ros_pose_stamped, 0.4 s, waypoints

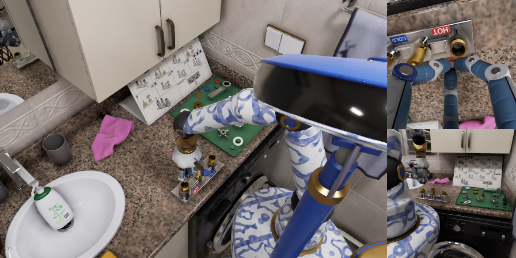R 317 284 117, 0 -1 -100, 13 99 -1, 7, tips 0 -10 145, 11 6 145, -11 5 145. Base. Camera -261 428 1071, 61 -17 -77, -26 -97 1
pose: {position: {x: 0.3170, y: 0.2836, z: 0.1168}, orientation: {x: -0.064, y: -0.998, z: 0.003, w: 0.000}}
gripper: {position: 0.0071}
thumb: {thumb_x: 0.0000, thumb_y: -0.0104, thumb_z: 0.1447}
index: {index_x: 0.0105, index_y: 0.0061, index_z: 0.1454}
middle: {middle_x: -0.0111, middle_y: 0.0050, middle_z: 0.1453}
base: {forward: 0.0000, left: 0.0000, turn_left: 0.000}

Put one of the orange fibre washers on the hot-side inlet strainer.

pose: {position: {x: 0.3100, y: 0.2938, z: 0.1056}, orientation: {x: -0.060, y: -0.998, z: -0.003, w: 0.001}}
gripper: {position: 0.0000}
thumb: {thumb_x: 0.0000, thumb_y: -0.0056, thumb_z: 0.1423}
index: {index_x: 0.0020, index_y: 0.0012, index_z: 0.1404}
middle: {middle_x: -0.0019, middle_y: 0.0009, middle_z: 0.1403}
